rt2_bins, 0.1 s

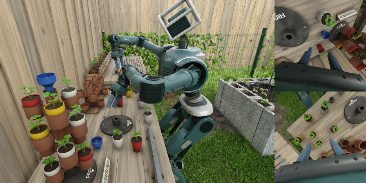R 416 -235 287, -20 10 -97, 44 90 1, 62. L 450 212 199, 49 27 -83, 37 79 48, 52. Base. Camera 341 955 611, -4 -91 -41, -100 5 -2

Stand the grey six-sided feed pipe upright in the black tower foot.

0 133 122 127 131 134 115 112 135 136 126 137 115 109 133 128 128 128
